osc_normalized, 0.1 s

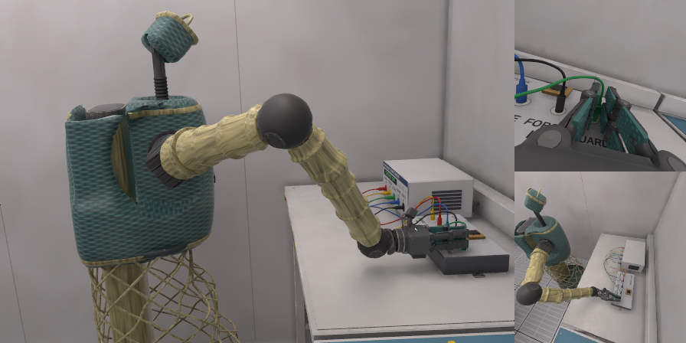R 812 -523 937, 99 -17 1, -17 -99 -1, 11. Base. Camera 110 -1640 1441, 14 96 -24, 99 -16 -5

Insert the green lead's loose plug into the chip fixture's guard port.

[0.000, 0.000, 0.000, 0.003, -0.002, 0.002, 0.47, 0.000, 0.000, 0.000]
